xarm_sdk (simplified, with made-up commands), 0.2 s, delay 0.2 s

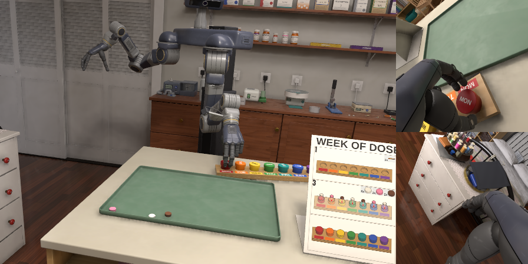R 420 -370 1101, 0 0 -100, 97 -26 0, 96, tips 15 -12 123, 21 106 124, 4 106 125, -13 107 122, -28 104 102. L 213 483 851, 0 0 -100, -51 -86 0, 50, tips 15 -14 124, 24 -79 125, 6 -79 125, -10 -40 64, -21 -39 58. Base. Camera 1013 1368 1290, -57 -77 -27, -81 58 7
right.set_servo_cartesian([419.8, -370.2, 1100.6, 180.0, 0.0, 75.0])
right.set_gripper_position(850)
right.move_thumb(15.0, -12.1, 123.1)
right.move_index(21.1, 105.7, 124.2)
right.move_middle(4.0, 106.4, 125.3)
right.move_ring(-12.5, 106.7, 121.6)
right.move_little(-28.1, 104.4, 102.2)
left.set_servo_cartesian([213.0, 483.0, 851.1, -179.8, 0.1, -30.9])
left.set_gripper_position(442)
left.move_thumb(15.1, -13.9, 124.3)
left.move_index(24.1, -78.9, 125.3)
left.move_middle(6.2, -78.9, 125.3)
left.move_ring(-10.1, -40.1, 63.8)
left.move_little(-21.2, -38.7, 58.0)
base.move(0.0, 0.0, 0.0)

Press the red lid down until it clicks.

right.set_servo_cartesian([419.8, -370.1, 1100.6, 180.0, 0.0, 75.0])
right.move_thumb(14.9, -12.0, 123.1)
right.move_index(21.1, 105.6, 124.3)
right.move_ring(-12.6, 106.7, 121.6)
left.set_servo_cartesian([205.8, 469.5, 862.4, -179.8, 0.1, -30.9])
left.set_gripper_position(441)
left.move_thumb(15.3, -13.5, 124.3)
left.move_index(24.0, -79.0, 125.3)
left.move_middle(6.1, -79.0, 125.2)
left.move_ring(-10.1, -40.1, 65.8)
left.move_little(-20.8, -38.9, 58.6)
